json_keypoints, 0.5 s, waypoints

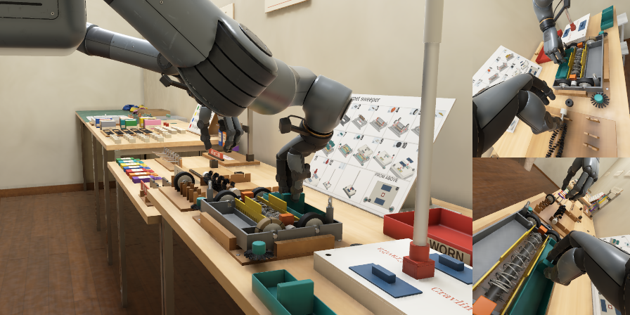R 527 21 896, 0 -1 -100, -3 100 -1, 7, tips 16 35 123, 24 58 125, 6 58 125, -13 40 61. L 447 260 973, 0 0 -100, -68 73 0, 38, tips 17 -20 123, 26 -74 124, 6 -74 124, -13 -40 67. Base. Camera 82 -846 1130, 34 92 -16, 94 -35 0
{"right": {"points": [526.8, 21.7, 1015.5, 527.0, 7.5, 895.6, 526.2, 34.0, 895.4], "thumb": [16.3, 34.8, 123.2], "index": [24.5, 58.1, 124.7], "middle": [5.6, 57.6, 125.2], "ring": [-13.2, 40.4, 61.4]}, "left": {"points": [447.9, 259.6, 1093.2, 427.6, 281.0, 973.3, 467.1, 238.7, 973.0], "thumb": [16.6, -19.7, 123.5], "index": [26.1, -74.5, 124.2], "middle": [5.6, -73.6, 124.4], "ring": [-13.1, -40.4, 66.7]}, "base": [0.0, 0.0, 0.000]}

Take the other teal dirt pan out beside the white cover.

{"right": {"points": [518.5, 3.8, 1084.5, 518.5, -7.3, 964.6, 517.9, 12.7, 964.5], "thumb": [18.8, 54.7, 116.2], "index": [23.5, 48.1, 120.4], "middle": [5.6, 45.7, 119.9], "ring": [-13.2, 41.3, 57.6]}, "left": {"points": [447.4, 259.4, 1093.2, 427.1, 280.7, 973.3, 466.6, 238.5, 973.1], "thumb": [16.7, -19.5, 123.5], "index": [26.0, -74.5, 124.2], "middle": [5.6, -73.7, 124.3], "ring": [-13.2, -40.4, 66.8]}, "base": [0.1, 0.0, 0.000]}
